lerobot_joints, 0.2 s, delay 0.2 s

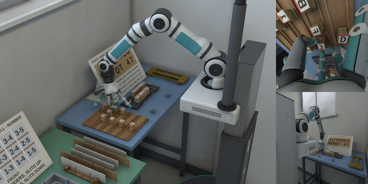R joints -14 47 90 6 52 88, 584 153 50, -19 4 -98, 19 -98 -8, 34, tips 0 -25 147, 111 -36 131, 15 21 147, -14 20 147, -111 -36 131. Torso joints 754. Base. Camera -392 1678 1220, 41 -76 -51, -88 -47 -1
{"j1.pos": -14.0, "j2.pos": 47.4, "j3.pos": 90.4, "j4.pos": 6.1, "j5.pos": 52.3, "j6.pos": 88.2, "grip.pos": 22, "thumb_x.pos": 0.0, "thumb_y.pos": -24.6, "thumb_z.pos": 146.7, "index_x.pos": 111.3, "index_y.pos": -36.3, "index_z.pos": 130.6, "middle_x.pos": 15.2, "middle_y.pos": 20.7, "middle_z.pos": 146.7, "ring_x.pos": -14.4, "ring_y.pos": 20.4, "ring_z.pos": 146.7, "little_x.pos": -111.4, "little_y.pos": -35.9, "little_z.pos": 130.6, "t1.pos": 754.0, "forward.pos": 0.0, "left.pos": 0.0, "turn_left.pos": 0.0}

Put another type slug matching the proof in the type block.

{"j1.pos": -14.0, "j2.pos": 48.1, "j3.pos": 90.3, "j4.pos": 6.1, "j5.pos": 51.7, "j6.pos": 88.2, "grip.pos": 22, "thumb_x.pos": 0.0, "thumb_y.pos": -25.4, "thumb_z.pos": 146.6, "index_x.pos": 112.4, "index_y.pos": -36.1, "index_z.pos": 130.0, "middle_x.pos": 15.2, "middle_y.pos": 20.5, "middle_z.pos": 146.7, "ring_x.pos": -14.4, "ring_y.pos": 20.6, "ring_z.pos": 146.6, "little_x.pos": -112.9, "little_y.pos": -36.4, "little_z.pos": 129.0, "t1.pos": 754.0, "forward.pos": 0.0, "left.pos": -0.1, "turn_left.pos": 0.0}
